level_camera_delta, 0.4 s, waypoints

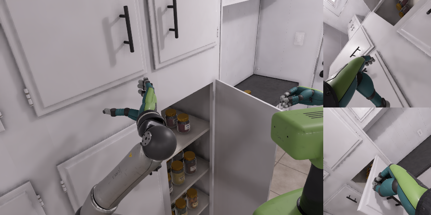R 438 446 832, -97 17 -18, -19 0 98, 0, tips 15 41 124, 21 51 126, 4 49 125, -12 51 122, -27 53 109. L -132 281 601, -81 -14 56, -57 2 -82, 96, tips 16 23 117, 21 -117 117, 4 -118 119, -12 -118 115, -28 -115 94. Camera 742, -4 47 88, 100 9 0

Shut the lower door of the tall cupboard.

R462539464501498499501t501503499i500497499m500499499l500500500 L500500500t500500500i500500500m500500500r500500500l500500500
